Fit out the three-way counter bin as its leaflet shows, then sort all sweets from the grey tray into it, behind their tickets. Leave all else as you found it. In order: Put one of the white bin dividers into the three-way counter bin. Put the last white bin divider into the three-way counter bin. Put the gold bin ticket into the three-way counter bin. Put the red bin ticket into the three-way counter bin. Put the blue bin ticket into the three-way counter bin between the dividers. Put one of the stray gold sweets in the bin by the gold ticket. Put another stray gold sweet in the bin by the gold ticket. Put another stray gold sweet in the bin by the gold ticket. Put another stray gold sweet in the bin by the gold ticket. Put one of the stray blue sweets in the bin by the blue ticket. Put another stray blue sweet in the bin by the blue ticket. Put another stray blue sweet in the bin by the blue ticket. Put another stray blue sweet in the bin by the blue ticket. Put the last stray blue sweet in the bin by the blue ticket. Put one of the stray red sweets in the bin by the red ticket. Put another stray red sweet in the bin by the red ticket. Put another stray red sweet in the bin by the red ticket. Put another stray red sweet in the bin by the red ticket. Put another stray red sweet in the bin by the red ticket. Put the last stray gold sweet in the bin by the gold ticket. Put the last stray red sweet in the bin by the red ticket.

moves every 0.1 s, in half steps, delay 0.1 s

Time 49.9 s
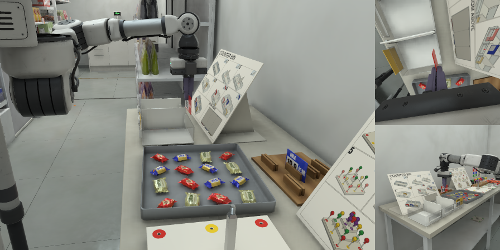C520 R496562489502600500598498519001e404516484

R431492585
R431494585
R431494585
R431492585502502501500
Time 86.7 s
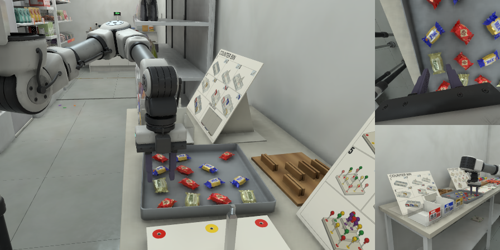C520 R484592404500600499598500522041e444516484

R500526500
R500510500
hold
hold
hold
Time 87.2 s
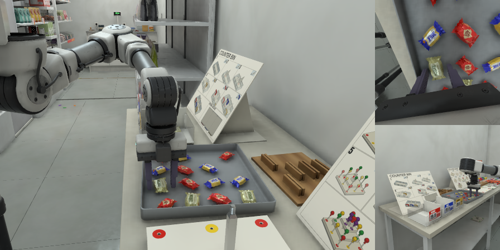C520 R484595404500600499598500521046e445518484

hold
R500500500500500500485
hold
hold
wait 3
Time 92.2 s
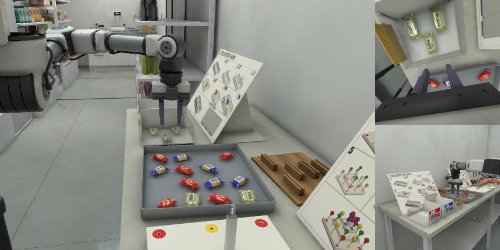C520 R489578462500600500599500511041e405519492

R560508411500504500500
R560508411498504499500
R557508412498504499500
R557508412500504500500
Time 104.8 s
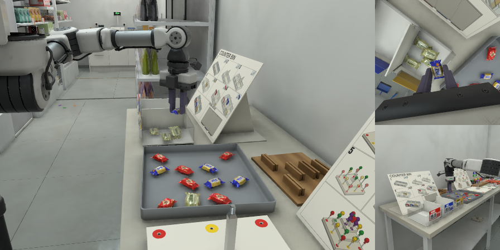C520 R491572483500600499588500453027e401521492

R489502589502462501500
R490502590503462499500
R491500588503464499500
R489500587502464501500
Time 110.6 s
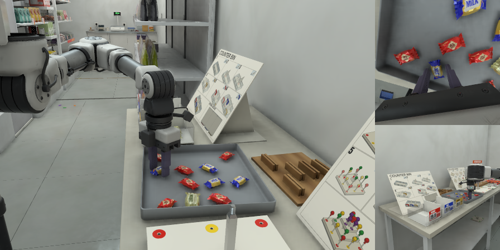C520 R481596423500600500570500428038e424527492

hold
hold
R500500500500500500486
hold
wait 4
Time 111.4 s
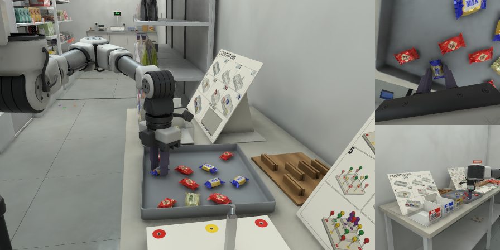C520 R481596423500600500570500428027e424527492

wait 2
R501478503
R500456509500498500500
R501438531500490500500
R504434554500484500500
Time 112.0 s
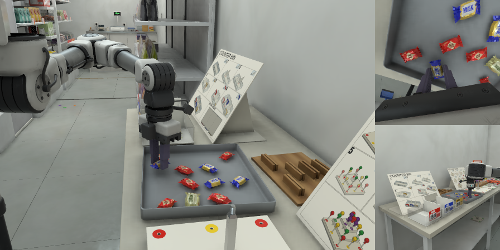C520 R482588425500600500572499430027e420523492

R506446579499476502500
R507466597501470503500
R508480609502466501500
R507484611502466501500
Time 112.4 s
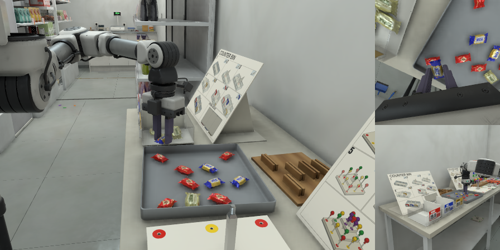C520 R483579444500600499584500446027e407520492

R507484611500466500500e451506498
R508486609501468498500
R508486609503468499500
R508484609502466501500
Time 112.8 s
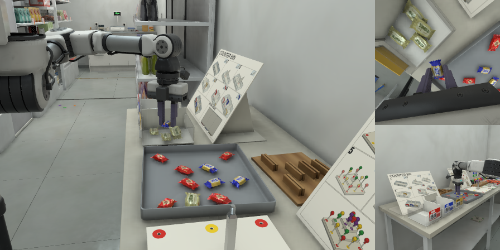C520 R485576467500600499594500467027e398521492

R507484611502466501500
R506486610502466501500
R506484608502466501500
R508484609502466501500
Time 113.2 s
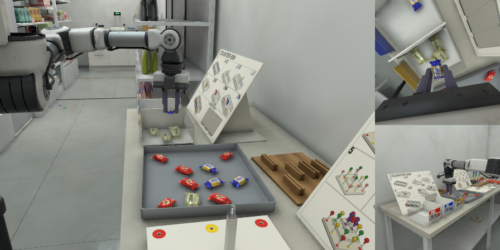C520 R486573490500600499600500492027e396520491

R510486610503468499500
R508494604503468499500
R506522579503476499500
R504550550502486501500
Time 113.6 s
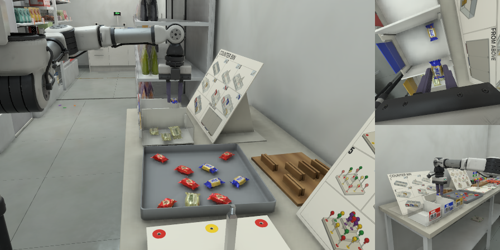C520 R488572511500600499599500513027e400520492

R504564521502494501500
R502562505
R499560497
R500558500
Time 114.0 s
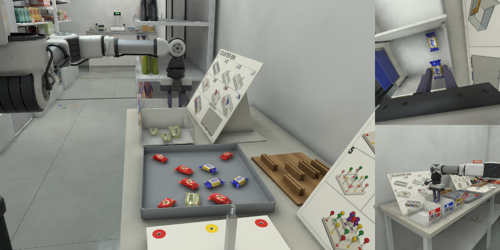C520 R488585514499600500599500516027e401526493

R500554500
R501546498
R499528497
hold
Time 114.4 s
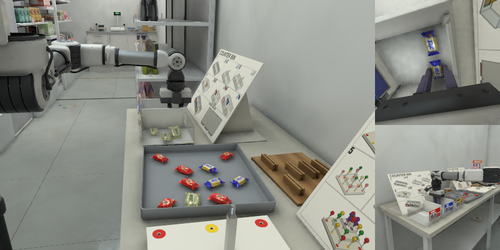C520 R488595513499600500599500516027e401531493

hold
R500500500498500499510
R500500500498500499508
R500500500500500500500
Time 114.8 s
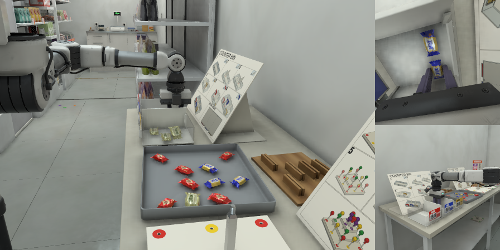C520 R488595513500600499599500516027e400531493

hold
R500496500
R500478500
R500454500
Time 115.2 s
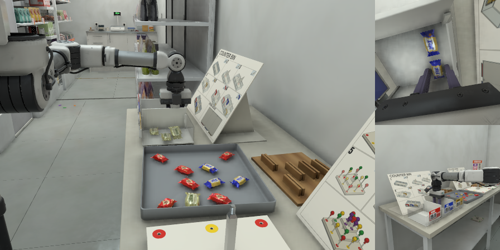C520 R488593513500600500599500516035e400530493

R502426501
R502410495500498500500
R510414467500492500500
R519432438500486500500
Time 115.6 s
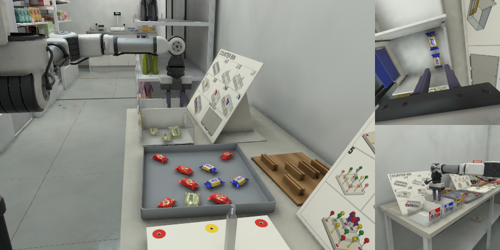C520 R489576511500600500598500518035e401521492

R528466414500480500500
R531498402500476500500
R531516396500476500500
R532518394500476500500
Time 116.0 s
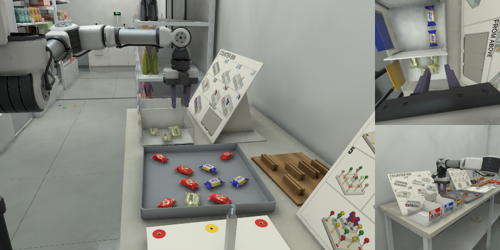C520 R495573491500600500594500534035e404517492

R532518394498476499500
R532518394498476499500
R532516394498474499500
R532516394500474500500
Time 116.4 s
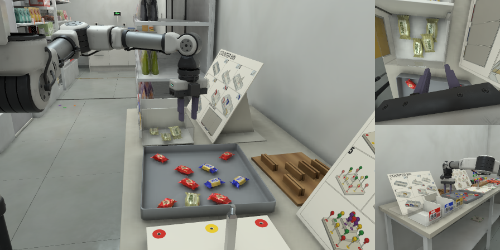C520 R502577469500600500587500550035e414516491

R531516396500476500500
R531518396500476500500
R533518397498476499500
R533516397498476499500
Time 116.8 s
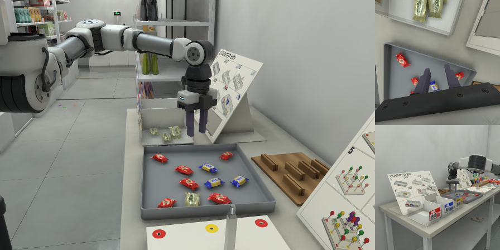C520 R508581447500600500577500564035e428515489

R530516399500476500500
R528516407500478500500e577504475
R521522433500484500500
R513528462498492499500
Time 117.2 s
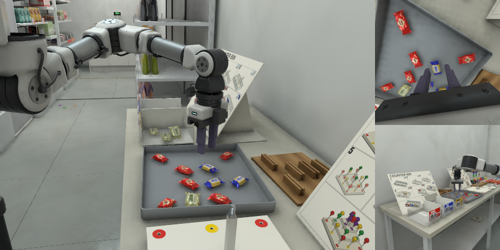C520 R514584428500600500566500575035e443515484

R505520485499496497500
hold
R500500500500500500500
R500500500
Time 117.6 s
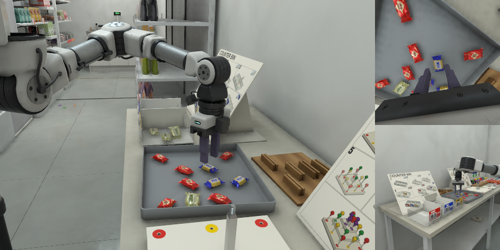C520 R514587426501600500565500576035e445516484

R500502500500500500503
R499516502500502500500
R500532504501504503500
R501542503501504503500
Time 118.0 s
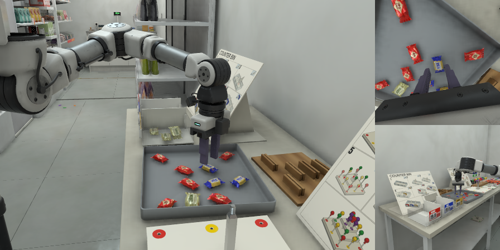C520 R514590427500600500566500575038e446518484

R500538500
R498522499
R500508500
hold
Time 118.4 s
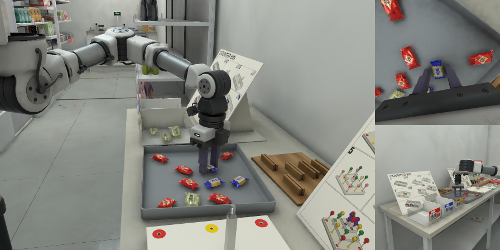C520 R514595427499600500566500575038e447520484

hold
hold
hold
R500500500500500500486
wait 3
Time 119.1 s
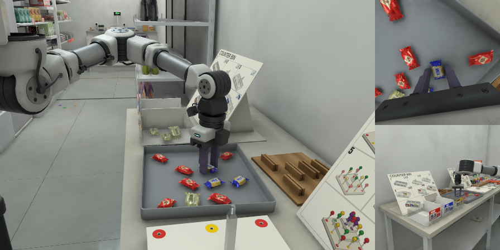C520 R514596427499600500566500575027e447520484

hold
hold
R500500500500500500497
R500500500500500500497
R500500500500500500497
R500500500500500500497
R500500500500500500497
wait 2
R499478502
R498454505500502500500
R493432521500504500500
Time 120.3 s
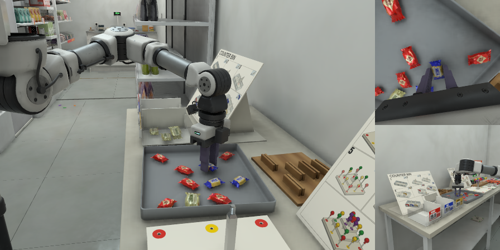C520 R514591427500600500567500574027e446518484

R485424537500508500500
R474432563498512499500
R466450581500516500500
R462472595499518502500
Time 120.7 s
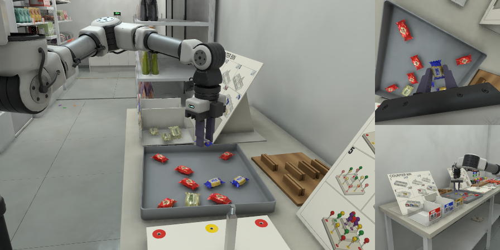C520 R509578439500600500573500569027e433512487

R460484598499520502500
R459490600500520500500
R459492602500520500500
R459492602500520500500
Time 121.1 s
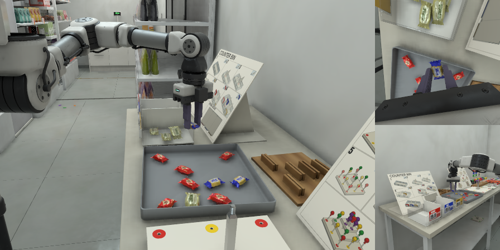C520 R501575460500600499582500557027e416514491

R461492601500520500500
R459492600502520501500
R459492600502518501500
R459492600500518500500
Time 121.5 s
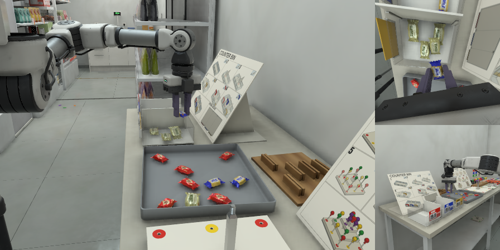C520 R493573481500600500589500545027e403516491

R459492602500520500500
R459492602500520500500
R459492600502520501500
R459500600502520501500
